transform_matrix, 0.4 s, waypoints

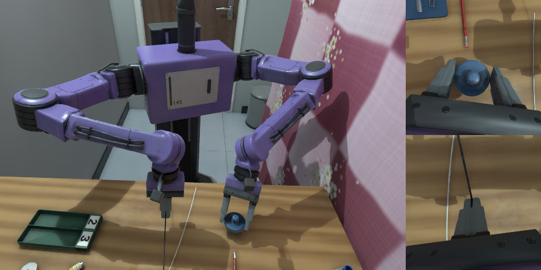R 486 -197 866, 18 -10 -98, -27 -96 5, 2. L 568 -20 853, 44 -35 -82, -63 -78 -1, 59. Base. Camera 891 -258 1472, -72 29 -63, 34 94 4
right matrix: 0.947 -0.268 0.176 0.486 -0.255 -0.962 -0.097 -0.197 0.195 0.047 -0.980 0.866; gripper: 0.002
left matrix: 0.635 -0.632 0.444 0.568 -0.523 -0.775 -0.355 -0.020 0.569 -0.007 -0.823 0.853; gripper: 0.059
base: 0.000 0.000 0.000

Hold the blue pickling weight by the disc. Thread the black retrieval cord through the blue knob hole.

right matrix: 0.967 0.073 0.244 0.489 0.099 -0.990 -0.096 -0.204 0.234 0.117 -0.965 0.870; gripper: 0.000
left matrix: 0.418 -0.862 0.287 0.560 -0.716 -0.507 -0.480 -0.016 0.559 -0.004 -0.829 0.859; gripper: 0.049
